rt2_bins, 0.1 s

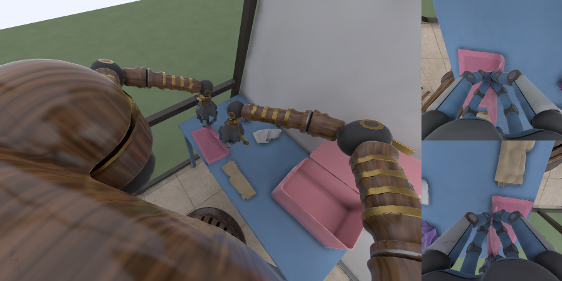R 535 221 911, 0 0 -100, -43 90 0, 3, tips 0 -10 181, 13 3 179, 1 13 180, -12 -2 181. L 597 429 889, 0 0 -100, 91 42 0, 11, tips 0 11 179, 12 -5 179, -1 -20 175, -15 -2 179. Base. Head 35 58. Camera 94 44 1684, 43 30 -85, 57 -82 0

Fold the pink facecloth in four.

0 123 131 126 128 128 127 255 128 128 128 128 128 128 128 128 128 128 128 128 125 129 127 128 128 128 254 128 128 128 128 128 128 128 128 128 128 128 128 128 128 128 128 128
